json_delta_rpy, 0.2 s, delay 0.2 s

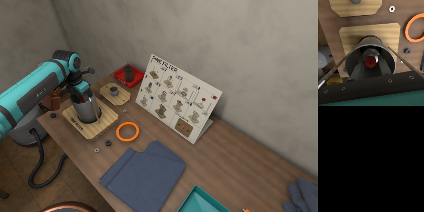R 614 190 977, 0 0 -100, -2 -100 0, 38. Base. Camera 281 -432 1654, 56 33 -76, 52 -85 1

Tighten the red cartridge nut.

{"arm": {"position": {"x": -0.2, "y": -0.7, "z": -0.9}, "rotation": {"roll": -0.1, "pitch": 0.0, "yaw": -22.8}, "grip": 0.00}}
